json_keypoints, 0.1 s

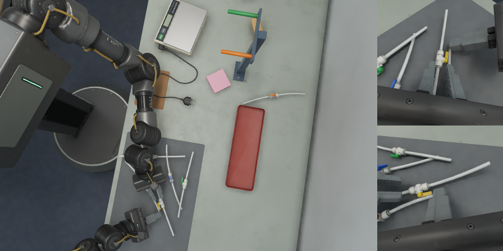R 579 -158 18, 53 52 -67, 70 -71 -1, 0. L 545 -90 35, 55 -51 -66, -68 -73 1, 18. Base. Camera 576 93 1175, -4 10 -99, 89 46 1
{"right": {"points": [516.2, -221.3, 97.8, 572.4, -151.2, 17.6, 586.4, -165.5, 17.5]}, "left": {"points": [479.6, -28.0, 113.6, 532.5, -103.8, 34.8, 558.4, -75.7, 34.5]}, "base": [0.0, 0.0, 0.000]}

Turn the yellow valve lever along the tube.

{"right": {"points": [516.3, -221.2, 97.8, 572.4, -151.1, 17.6, 586.6, -165.5, 17.5]}, "left": {"points": [475.4, -40.8, 115.2, 536.0, -109.7, 35.6, 561.1, -81.1, 39.1]}, "base": [0.3, 0.0, 0.000]}
